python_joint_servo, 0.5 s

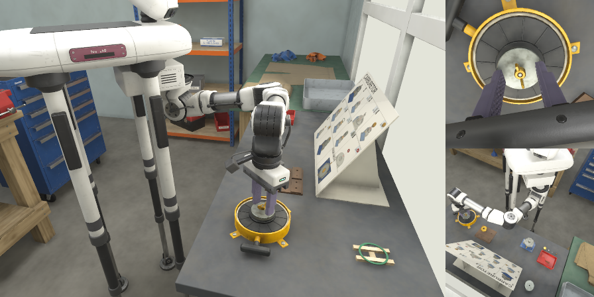R joints 46 101 81 84 79 99 43, 250 -565 62, -1 0 -100, -9 100 0, 40. Torso joints 543. Base. Camera -81 -1014 526, 39 78 -48, 89 -46 -3
arm.servo_j([0.799, 1.763, 1.415, 1.465, 1.386, 1.736, 0.758])
arm.gripper.move(0.040)
torso.move(0.543)
base.move(0.000, 0.000, 0.000)

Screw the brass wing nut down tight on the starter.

arm.servo_j([0.824, 1.775, 1.413, 1.411, 1.383, 1.748, 0.784])
